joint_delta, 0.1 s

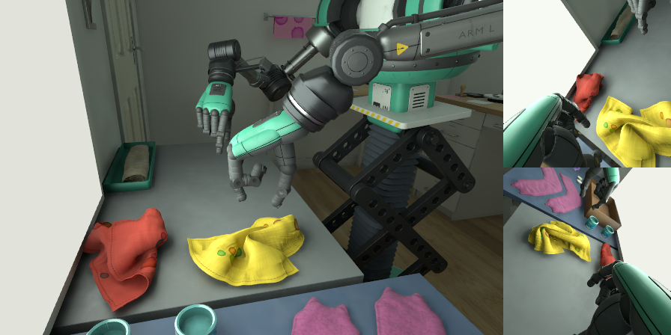R joints 46 20 -46 102 54 -78 -16, 464 37 861, 0 -1 -100, 34 94 0, 57, tips 15 -4 124, 15 91 126, 6 44 74, -10 40 66, -22 39 60. L joints 7 92 -15 115 91 -39 -9, 457 338 878, -1 0 -100, -86 51 0, 22, tips 15 -21 124, 15 -73 125, 6 -43 74, -10 -40 65, -21 -39 59. Torso joints 238. Base. Camera 562 718 1089, -22 -89 -39, -97 23 2

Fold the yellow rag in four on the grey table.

R497478482500456507546485t500512500i500490500m500500500l500500500 L558385500462478395405496t500499500i500501500m500500500r500500500l500500500 B500500500
